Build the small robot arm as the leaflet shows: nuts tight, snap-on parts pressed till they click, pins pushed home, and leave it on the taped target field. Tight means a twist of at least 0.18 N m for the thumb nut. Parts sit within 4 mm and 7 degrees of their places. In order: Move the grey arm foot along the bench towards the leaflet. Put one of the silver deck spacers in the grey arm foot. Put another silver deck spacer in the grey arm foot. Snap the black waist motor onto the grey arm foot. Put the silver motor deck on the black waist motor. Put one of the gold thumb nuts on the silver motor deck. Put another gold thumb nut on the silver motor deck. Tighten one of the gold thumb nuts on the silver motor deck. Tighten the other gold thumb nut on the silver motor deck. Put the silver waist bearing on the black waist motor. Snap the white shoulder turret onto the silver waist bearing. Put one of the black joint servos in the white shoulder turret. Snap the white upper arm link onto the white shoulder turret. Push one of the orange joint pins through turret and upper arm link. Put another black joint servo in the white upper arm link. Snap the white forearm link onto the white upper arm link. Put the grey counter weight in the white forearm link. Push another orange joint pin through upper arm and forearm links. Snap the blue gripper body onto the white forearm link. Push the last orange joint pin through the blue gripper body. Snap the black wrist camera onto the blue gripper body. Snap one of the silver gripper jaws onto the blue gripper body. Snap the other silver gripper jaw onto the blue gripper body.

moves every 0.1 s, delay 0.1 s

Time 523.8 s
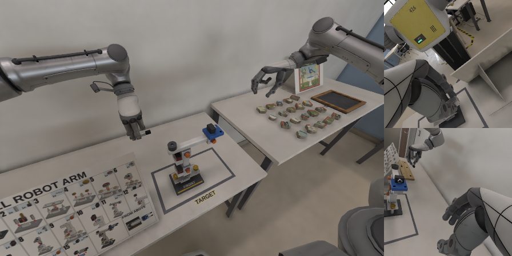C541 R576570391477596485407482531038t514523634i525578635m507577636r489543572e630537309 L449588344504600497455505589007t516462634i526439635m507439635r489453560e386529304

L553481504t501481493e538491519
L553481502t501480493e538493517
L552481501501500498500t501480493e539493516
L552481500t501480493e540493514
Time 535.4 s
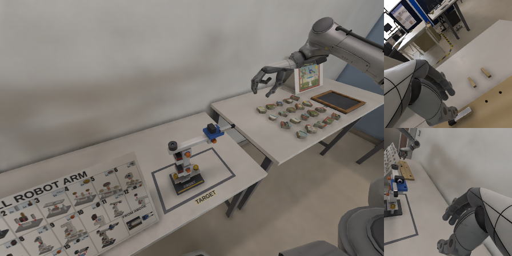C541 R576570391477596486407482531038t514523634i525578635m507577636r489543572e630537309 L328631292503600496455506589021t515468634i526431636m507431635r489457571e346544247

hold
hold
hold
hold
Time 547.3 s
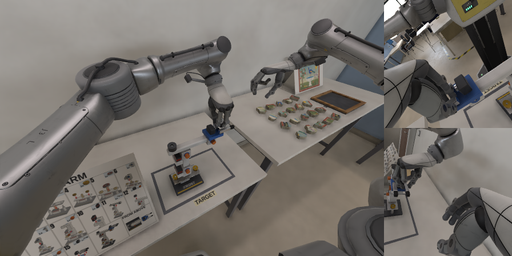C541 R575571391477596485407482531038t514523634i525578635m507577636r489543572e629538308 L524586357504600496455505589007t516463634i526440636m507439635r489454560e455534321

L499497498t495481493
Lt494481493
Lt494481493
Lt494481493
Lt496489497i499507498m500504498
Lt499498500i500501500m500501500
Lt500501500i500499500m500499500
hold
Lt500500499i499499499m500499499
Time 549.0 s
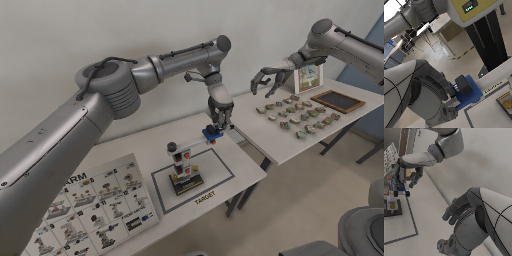C541 R575571390477596485407482531038t514523634i525578635m507577636r489543572e629538308 L524586357504600496455505589021t515468634i526430636m507432635r489457568e454534321

L499486498m500499500r500500502
L498475498t499503500i500497499m500496500
L496464496t499506500i500493500m500493500e507481496
L491458493t498509500i500490500m500490500e499477496
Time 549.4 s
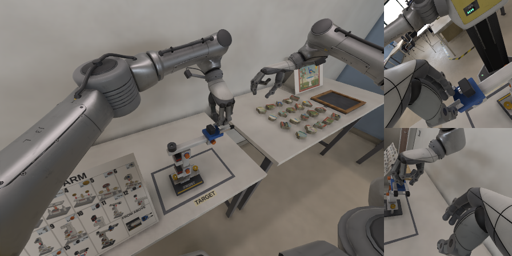C541 R575571390477596485407482531038t514523634i525578635m507577636r489543572e629538308 L524581357504600496455505589022t515469634i526431635m507430635r489457571e455532320

L482458486t498511500i500489500m500489500e480476496
L474462481t498511500i500489500m500489500
L471468480t498510500i500490500m500491500
L474475482m500494500
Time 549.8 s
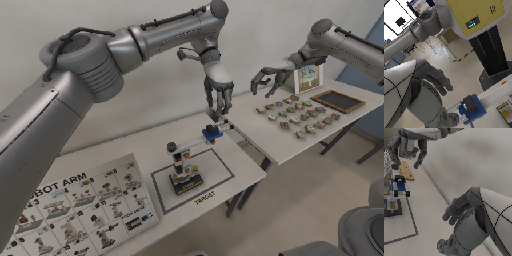C541 R575571390477596485407482531038t514523634i525578635m507577636r489543572e629538308 L518565353504600497455505589047t513480634i526417635m507417635r489457571e445521319

L480481485
L487486489
hold
hold
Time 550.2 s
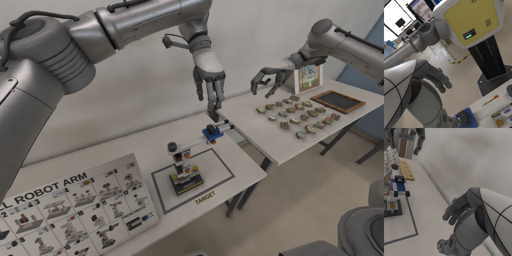C541 R576571391477596485407482531038t514523634i525578635m507577636r489543572e630538309 L510556347504600497455505589059t512487634i526411635m507411635r489457571e435517318

hold
hold
L498499498
Le504498500
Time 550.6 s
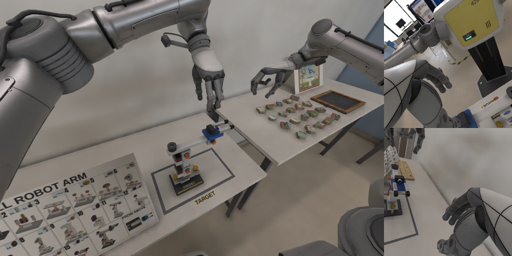C541 R575571390477596485407482531038t514523634i525578635m507577636r489543572e630538308 L509556347504600496455505589059t512487634i526411635m507411635r489457571e434517318

hold
hold
hold
hold
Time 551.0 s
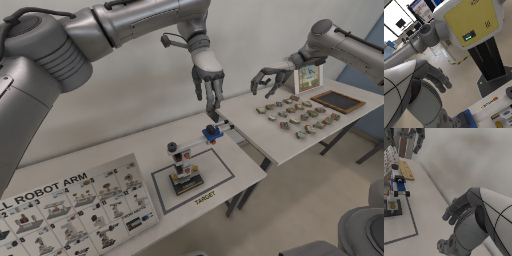C541 R575571390477596485407482531038t514523634i525578635m507577636r489543572e630538308 L509556347504600496455505589059t512487634i526411635m507411635r489457571e434516317

hold
hold
hold
hold
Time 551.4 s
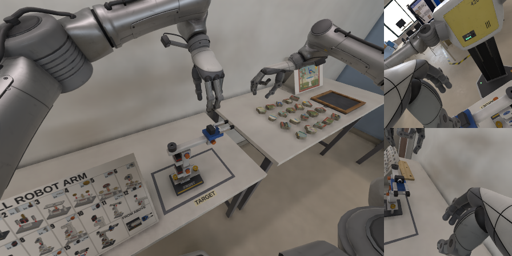C541 R575571390477596485407482531038t514523634i525578635m507577636r489543572e630538308 L509556347504600496455505589059t512487634i526411635m507411635r489457571e434516317

hold
hold
hold
hold
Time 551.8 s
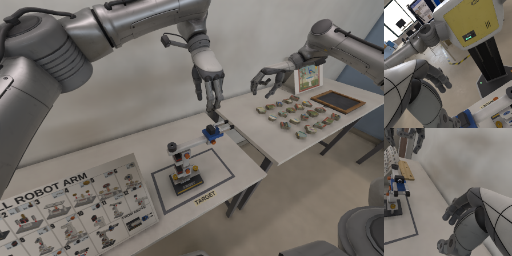C541 R575571390477596485407482531038t514523634i525578635m507577636r489543572e630538308 L509556347504600496455505589059t512487634i526411635m507411635r489457571e434516317

done
